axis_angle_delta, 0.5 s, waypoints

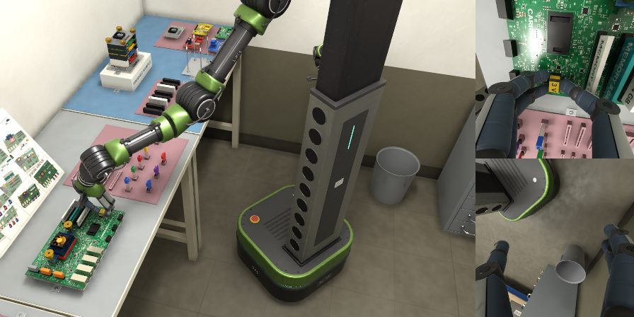R 293 -377 681, -26 18 -95, 83 -46 -31, 126, tips 0 -75 146, 12 74 147, -12 74 147. L 80 847 906, -10 -9 -99, 78 61 -13, 14, tips 0 15 144, 12 -17 146, -12 -16 146. Base. Camera -868 1043 2000, 57 -44 -70, -60 -80 2

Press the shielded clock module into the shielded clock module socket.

right position: 0.0 -0.1 0.0; index: 0.0 0.0 0.0; middle: 0.0 0.0 0.0
left position: 4.0 -1.8 3.8; rotation: 0.17 -0.98 0.13 0.3; gripper: 5.0; thumb: 0.0 2.0 0.1; index: 0.0 -1.6 0.0; middle: 0.0 -1.6 0.0
base: 0.0 0.0 0.0
